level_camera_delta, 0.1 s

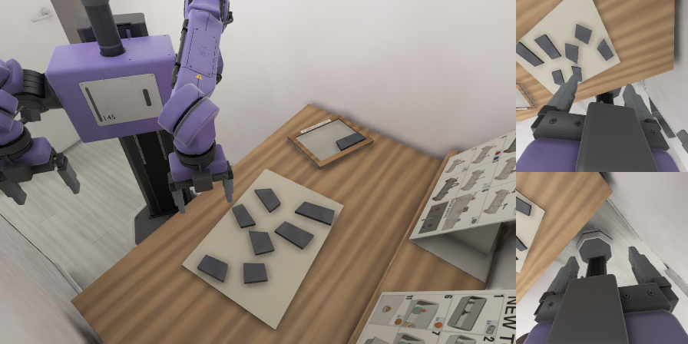R -435 490 396, 0 100 0, -95 0 -30, 94. L -100 481 370, 0 100 0, -96 0 -30, 86. Base. Camera 1564, 1 73 68, 100 -2 0

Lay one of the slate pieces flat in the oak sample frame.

R500500500 L512535508500500500479 B500500500
